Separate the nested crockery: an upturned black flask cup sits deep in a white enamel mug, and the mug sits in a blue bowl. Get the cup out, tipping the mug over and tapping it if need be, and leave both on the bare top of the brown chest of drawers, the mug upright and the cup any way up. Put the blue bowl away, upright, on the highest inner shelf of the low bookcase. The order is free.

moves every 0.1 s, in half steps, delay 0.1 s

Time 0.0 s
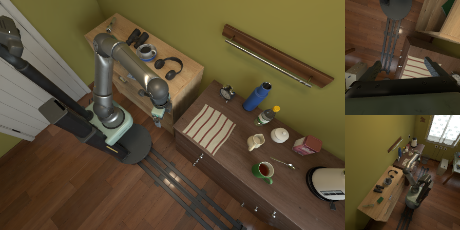C567 R485683325501600499533501594110e423633391

hold
R501502502
R500506506499494502500
R500516516498486509500e492496500
R501526527495476514500e487494497
R501534537492466519500e483494498
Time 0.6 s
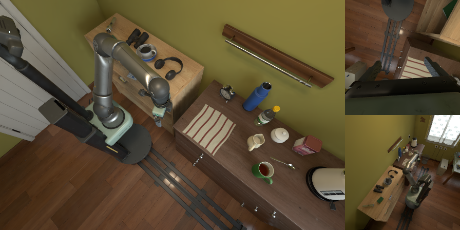C567 R485685328496600498526503597110e421633391

R500540549491458521500e479492497
R499546558490448525500e474490496
R499548566486436526500e472490497
R501546576482426527500e468490496
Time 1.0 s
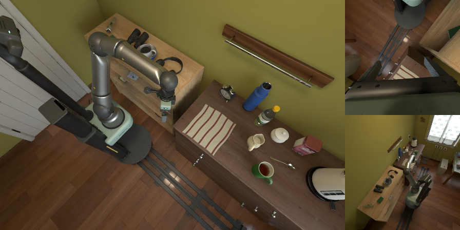C567 R485695339482597486488512599110e416631390

R499542585480418526500e465488493
R502538595477408524500e462488489
R503532607477400523500e462488487
R503524621476394521500e461488485
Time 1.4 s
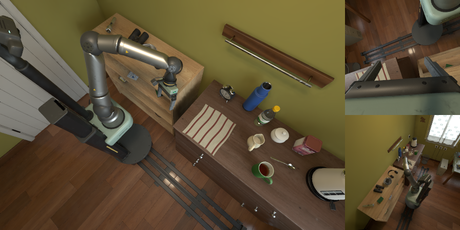C567 R486704359482588457427518566110e408628388

R498518635475390515500e460486481
R493512648476386510500e461486477
R482504662477386506500e464488474
R466496670478386502500e466488472
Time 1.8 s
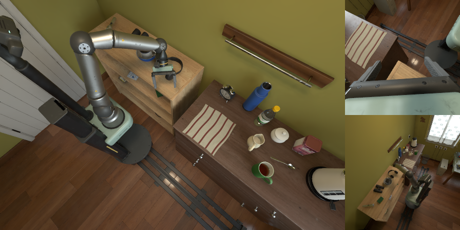C567 R485707390520578440402513484110e399626384

R446488675479388497500e469488469
R429484673481394492500e473490468
R413480665485400489500e477492469
R398476648487410489500
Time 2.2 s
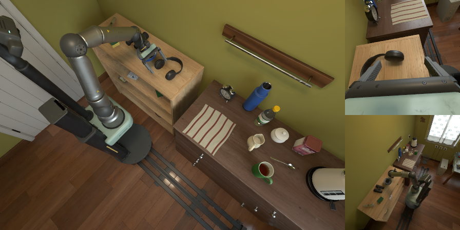C567 R471704429565567466448507415110e393624377

R392472627491420488500
R395474606493430487500
R404478583495442489500
R419482562496456491500
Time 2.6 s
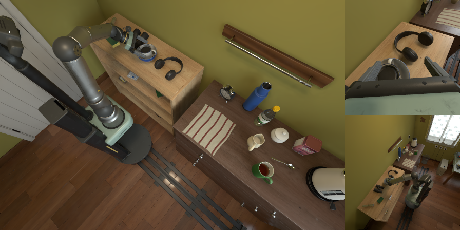C567 R448698455580559505505502400110e390622372

R442486540498468494500
R468492521499482496500
R489498507
R499500502
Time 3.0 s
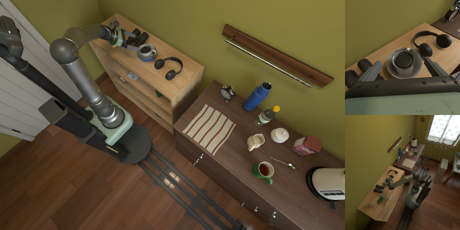C567 R437696463580556521525499403110e389622370

hold
hold
hold
hold
R506522500502500501497
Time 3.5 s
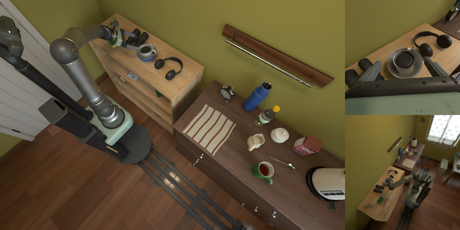C567 R437696463580556521525500403110e389622370

R513544501502500499493
R521558503502500493500
R528562505503498487500
R535556507505498480500
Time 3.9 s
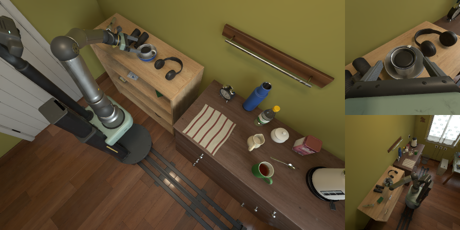C567 R441707464583551522526500403103e387624378

R539546508508500475496
R537536509507500478500
R533528508504500484500
R529520507502500491500
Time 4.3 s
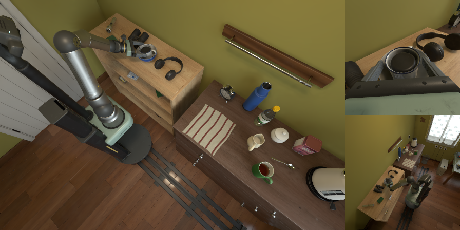C567 R449716466590537524526501403099e383629391

R522516507501500496500
R511508503501500498500
R502502501500500500497
R500500500500500500497
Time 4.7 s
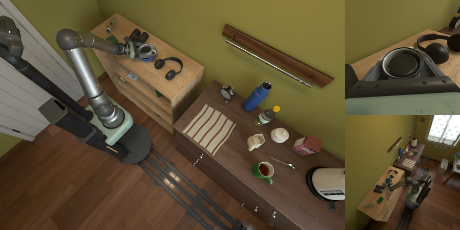C567 R452718467591535524525500403096e382630394

hold
hold
R500498500500500500460
R500500500500500500460
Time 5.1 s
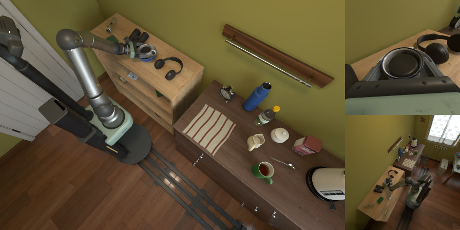C567 R453718467591534524525500403080e382630394

R500500500500500500490
R500500500500500500490
R500500500500500500490
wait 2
R500482500
R500462500
R499444498
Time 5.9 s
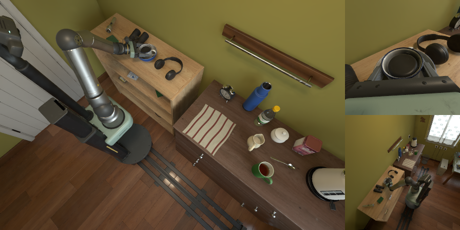C567 R453715467591534524525500403080e383629391

R498430501
R500418500
R500416500
R500416500499500498500
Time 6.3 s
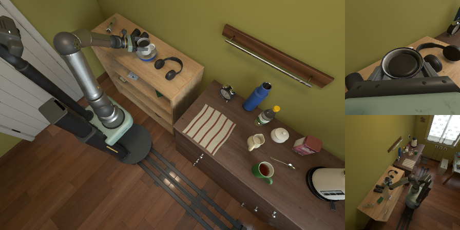C567 R452699467591535524526500403080e387624380

R500424500
R502444499
R502464499
R500482500
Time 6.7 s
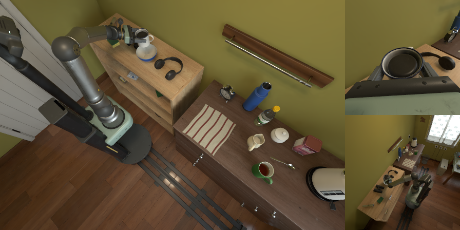C567 R452685467591534524526500403080e390623373

hold
hold
hold
hold
B500496500
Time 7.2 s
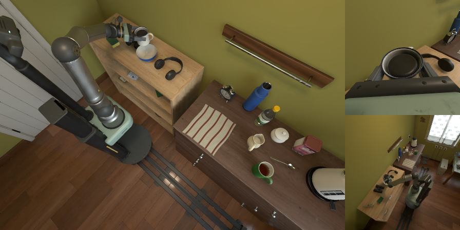C567 R452684466591534524526500403080e390622372

B500488500
B500479500
B500470500
B500462500
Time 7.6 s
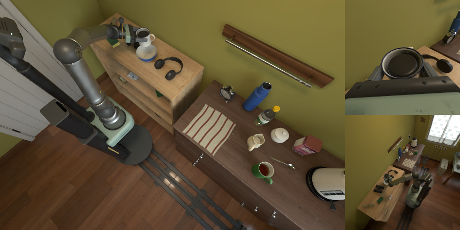C567 R457684462591534524526500403080e396622367

B500456500
B500450500
B500444499
B500439499
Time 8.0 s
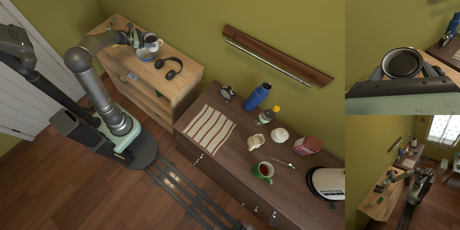C567 R473684449591534524526500403080e413622353

B500436500
B500433500
B500431500
B500431500
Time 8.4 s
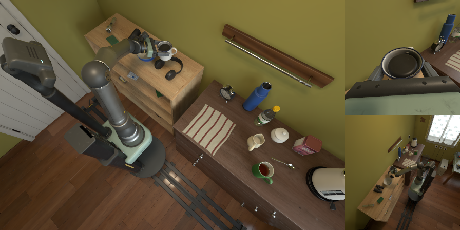C567 R495684430591534524525500403080e435622334

B500432500
B500434499
B500436499
B500440500
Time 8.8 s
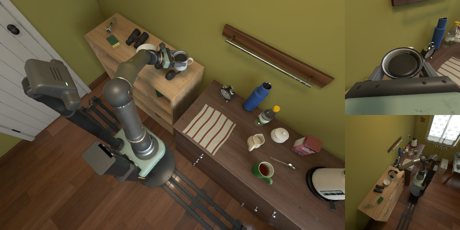C567 R518684411591534524525500403080e458622315

B500445500
B500451500
B500458500
B500465500
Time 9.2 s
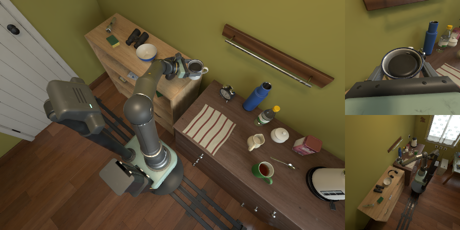C567 R536684395591534524525500403080e475622300

B500472500
B500480500
B500489500
hold
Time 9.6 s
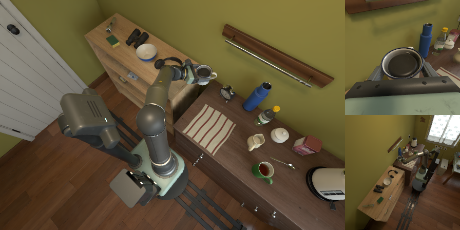C567 R545684388591534524525500403080e482622294

hold
hold
hold
hold
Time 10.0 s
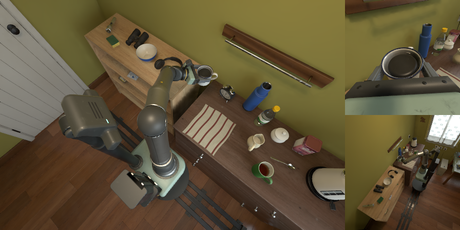C567 R545684388591534524525500403080e482622294

R513500480497506505500
R528502458493512512500
R548504430489518521500
R561504410485524529500
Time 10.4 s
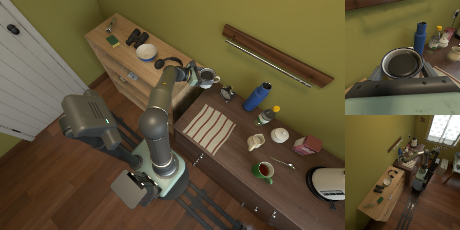C567 R551685379589543514517497402080e484622290

R568504398483526531500
R570506395483528531500
R570506395488526532500
R570508395490526534500
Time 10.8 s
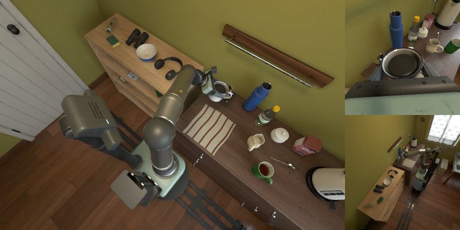C567 R566686356576564491499488401080e488621282

R568510396494524533500
R567512400498520532500
R567512400504518530500
R567516400508518531500
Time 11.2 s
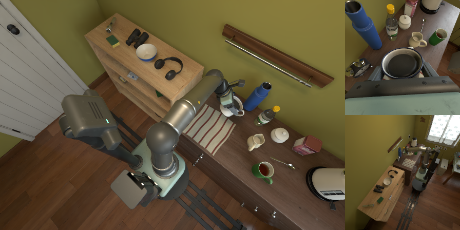C567 R581689333556581480487484402080e491621279

R568516404511516528500
R568516404513516526500
R568516404516514523500
R571516407520514520500e535510555
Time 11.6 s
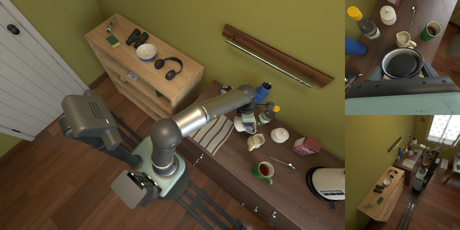C567 R597693312535592483478491403080e495622285

R571516407523514517500e548516556
R571514409526512512500e563520544
R573514407529512507500
R573514409530512505500
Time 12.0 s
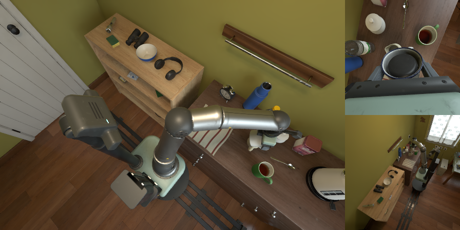C567 R613696291525597499468507406080e509626295

R573514409529512501500
R575510408530514496500
R578508410529514492500
R580510409528516487500
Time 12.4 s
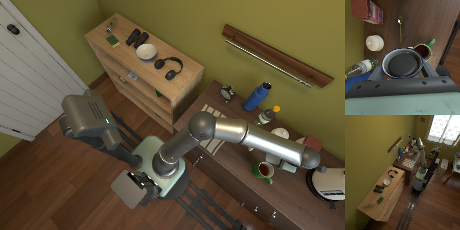C567 R630699271527594518459529413080e529633291

R578514410524518481500
R578518410523518476500
R577534414522518474500
R572550417521518476500e557542450
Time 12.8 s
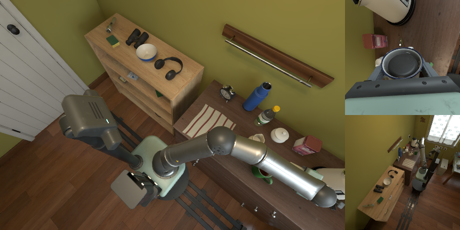C567 R647704250545584530455550426080e543641279

R564562428517516479500
R556564438514514482500
R538552457511512485500
R525534475508508490500
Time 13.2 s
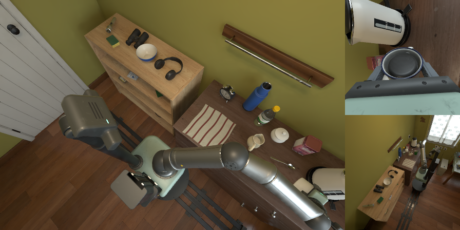C567 R659717236559573533455564437080e554650269

R511514493
hold
R499498504
hold
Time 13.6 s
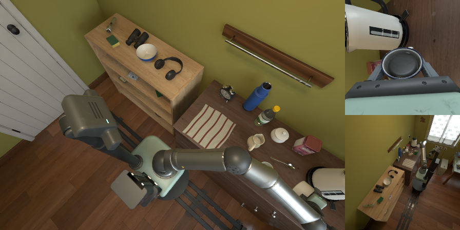C567 R660719235561572533456566439080e555652267

hold
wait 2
R499498504
hold
hold
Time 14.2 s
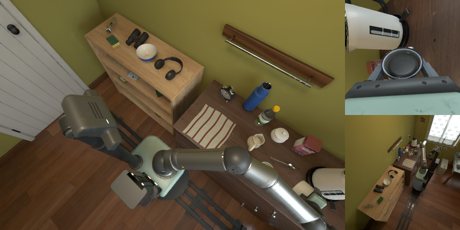C567 R660719235561572533456566439080e555651268

R500500500
hold
R500502500502504508500
R499506498503512520500
R498512501504522532500
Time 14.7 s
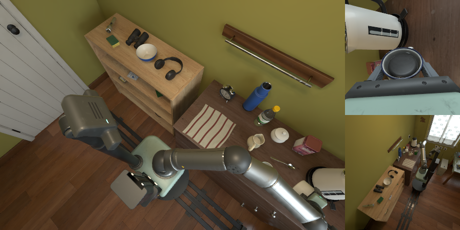C567 R660720235557576531449563442080e556653268

R498518501506532540500
R502518499509540541500
R504518501511546541500
R502514501510550537500
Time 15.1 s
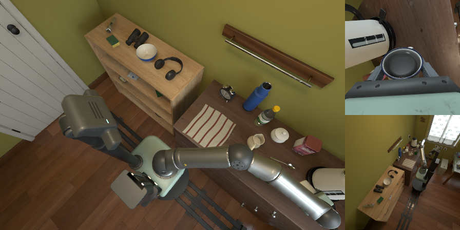C567 R660724235539589523418545465080e563661272

R504514501510552532500
R506512500511554526500
R508510498512558522500
R508506498513558517500e518532499
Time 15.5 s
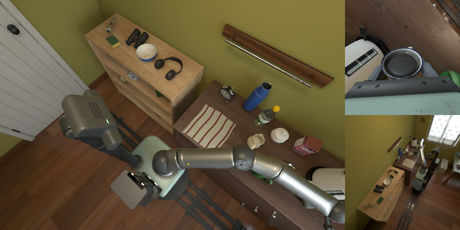C567 R662727235527595516404527506080e568669272

R509508496512558515500
R510508497514558513500
R509506496515558511500
R509506494517558510500
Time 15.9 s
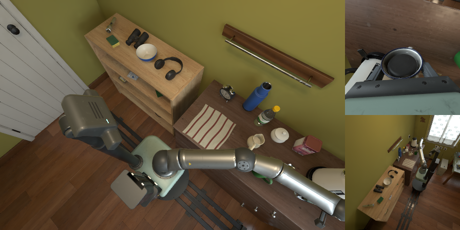C567 R664728234524596515414514550080e571675270

R509508494517560508500
R506508492517560508500
R507508494517558508500
R508508492518558506500
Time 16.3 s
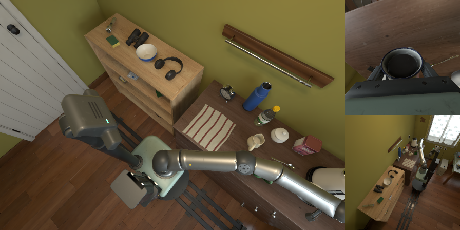C567 R665731233524596516445500583080e572678267

R506508492521558501500
R504510491525556500500
R504512491527554499500e499500504
R504514491530552494500
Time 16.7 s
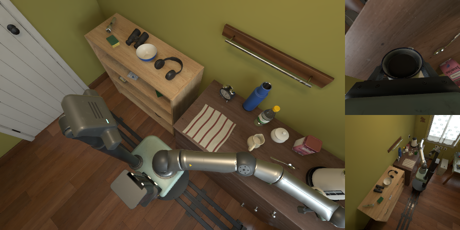C567 R667733231531593521485483597080e572678267

R503518495534548489500
R502518493537540484500
R503522495536528480500
R501518498531516475500
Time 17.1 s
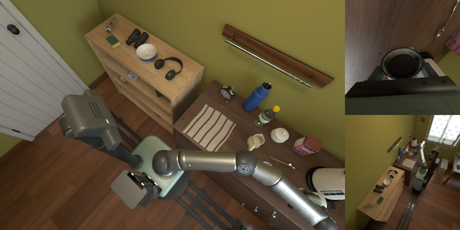C567 R667738230549580533511456589080e570674267

R500512500523506469500
R497502503512500468500
R492494502502500468500
R488488503496500468500e484472510
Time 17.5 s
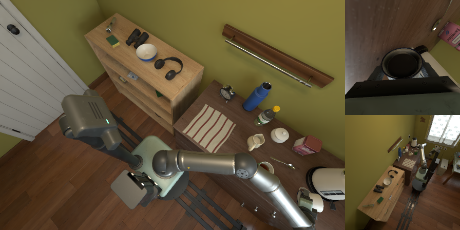C567 R667739230567563540501446584080e567668265

R486488504492500469500
R485488504492500471500
R484486502494500469500
R485488504494498469500
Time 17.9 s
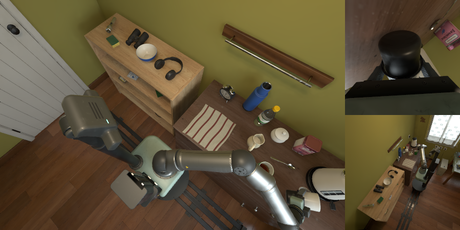C567 R664736231580547537489451587080e563663266

R485488504494498469500
R484490502494500469500
R484490502494500469500
R486490504494500470500
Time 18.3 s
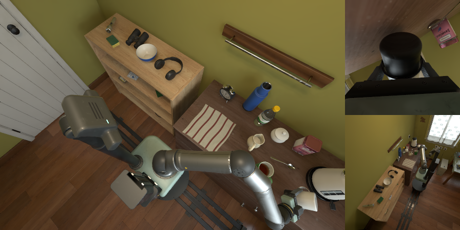C567 R660734231589528535478460589080e562661265

R486490504493500475500
R490494503495500481500
hold
R500500500
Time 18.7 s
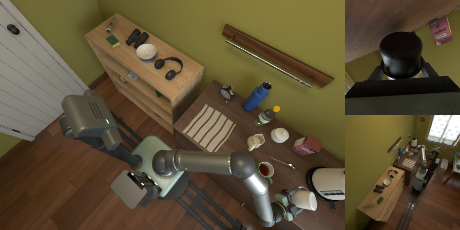C567 R658733232593517534473466590080e562662264

Re504502507
hold
hold
hold
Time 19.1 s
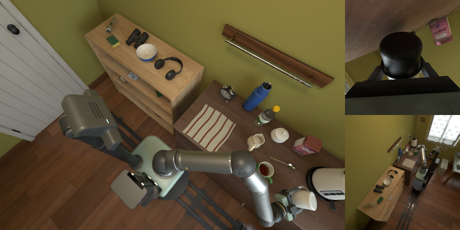C567 R658732232593517534473466590080e563662265

hold
R488496503497500488500
R479492506496500476500
R474488505494502470500
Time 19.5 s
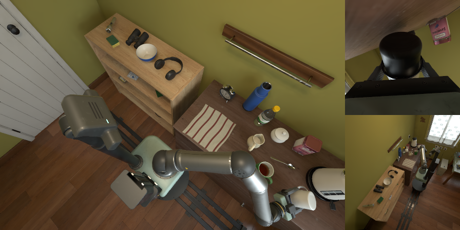C567 R656732232594509534470470591080e563662265

R474486505494500469500
R479478506495500472500
R486470504496500478500
R493458504496498486500
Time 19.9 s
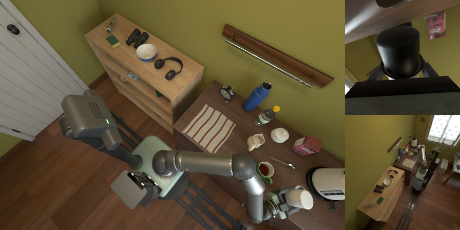C567 R651727234594491533466481592080e563663263

R498450501497498495500
R500438500496500499500e477466514
R500432500493500498500
R501430502491498498500
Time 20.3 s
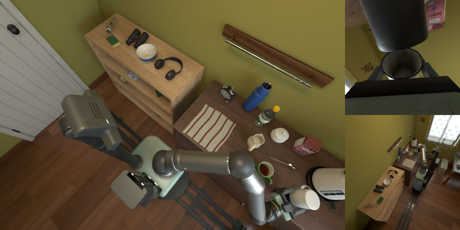C567 R651714234593490534465485592080e558656265

R499426502489498497500
R487422514475494492500
R474426525459490486500
R460444537445488479500e467466531
